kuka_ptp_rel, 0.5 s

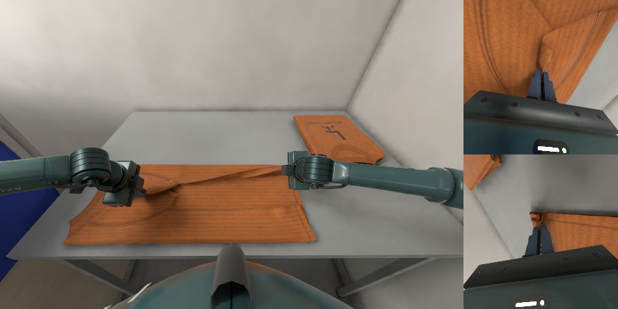R joints 73 52 -96 116 -151 65 -9, 521 -198 35, 67 0 -74, -74 0 -67, 4. L joints 96 69 -115 125 -120 63 -24, 424 281 40, 36 0 -93, 93 1 36, 4. Torso joints 326. Base. Head 0 42. Camera 113 0 480, 74 0 -67, 0 -100 0

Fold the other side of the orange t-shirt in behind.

R: PTP_REL {A1 -0.20, A2 0.11, A3 -0.06, A4 0.29, A5 -0.33, A6 0.10, A7 0.24}
R: GRIP(0.0)
L: PTP_REL {A1 -0.03, A2 0.28, A3 0.01, A4 0.41, A5 0.58, A6 0.40, A7 -0.18}
L: GRIP(0.0)
